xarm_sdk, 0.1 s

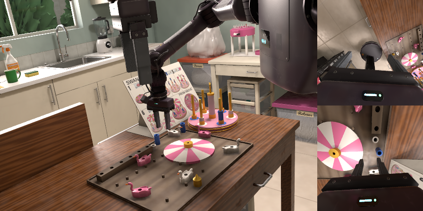R 397 -519 95, -1 0 -100, 78 -63 0, 40. L 444 159 478, 0 0 -100, 21 -98 0, 110. Base. Camera 424 702 586, -1 -95 -31, -99 6 -13
right.set_servo_cartesian([397.0, -519.2, 95.5, -179.8, 0.2, 51.2])
right.set_gripper_position(307)
left.set_servo_cartesian([444.0, 159.1, 478.1, -179.8, 0.1, 12.0])
left.set_gripper_position(850)
base.move(0.0, 0.0, 0.0)

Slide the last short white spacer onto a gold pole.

right.set_servo_cartesian([434.1, -501.0, 84.2, -179.9, -0.2, 47.7])
left.set_servo_cartesian([444.7, 159.3, 477.6, -179.8, 0.1, 12.0])
base.move(0.1, 0.0, 0.0)
